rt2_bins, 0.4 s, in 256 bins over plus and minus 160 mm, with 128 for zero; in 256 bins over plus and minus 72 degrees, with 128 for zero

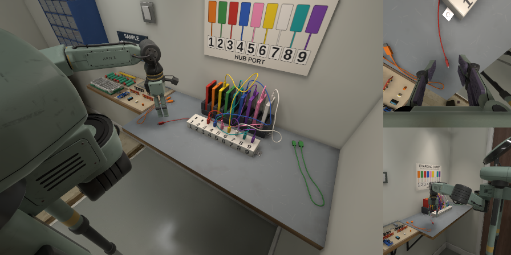R 589 166 87, 4 -3 -100, -76 -65 -1, 50. Base. Camera 168 -330 534, 58 47 -66, 60 -80 -4

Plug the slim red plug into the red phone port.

0 124 134 114 132 130 135 148 128 128 128
